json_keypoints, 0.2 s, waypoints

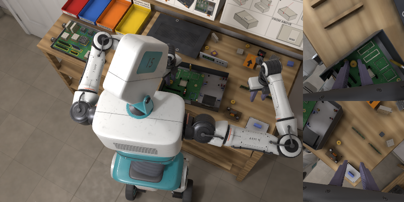R 312 -472 150, 0 0 -100, 27 -96 0, 40. L 415 -47 43, 0 0 -100, 78 -62 0, 27. Base. Camera -377 -226 1448, 42 17 -89, 17 -98 -10
{"right": {"points": [311.7, -472.0, 270.0, 303.7, -443.1, 150.0, 319.8, -500.5, 150.0]}, "left": {"points": [414.8, -47.0, 163.0, 433.1, -61.6, 43.0, 396.2, -32.3, 43.1]}, "base": [0.0, 0.0, 0.000]}

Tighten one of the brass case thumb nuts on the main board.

{"right": {"points": [311.5, -472.0, 269.9, 303.6, -443.2, 149.9, 319.6, -500.6, 149.9]}, "left": {"points": [414.9, -47.0, 161.9, 431.6, -59.5, 41.9, 397.7, -34.6, 42.0]}}
